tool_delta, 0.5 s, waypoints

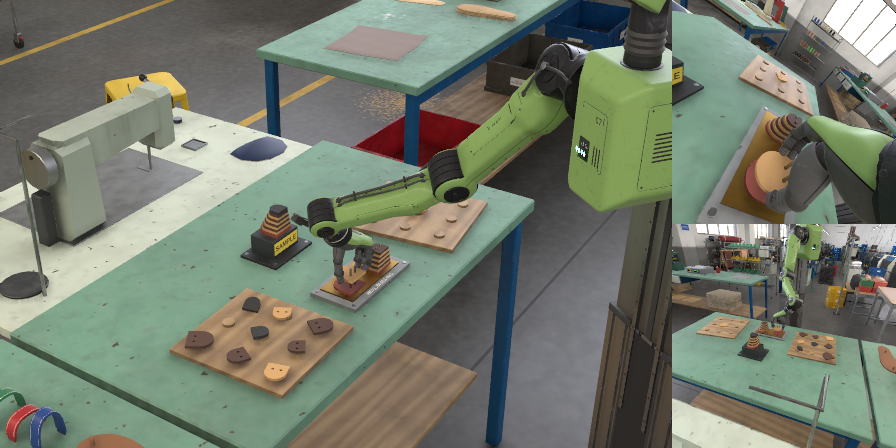R 25 1226 1933, 0 100 2, 67 -1 74, 51, tips 16 13 124, 24 78 125, 6 80 125, -10 43 56. Base. Camera 1283, 0 49 87, 100 1 0

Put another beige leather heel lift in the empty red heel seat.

R500500524504500500485t502533492i499482496m499485496r500500500 B500500500
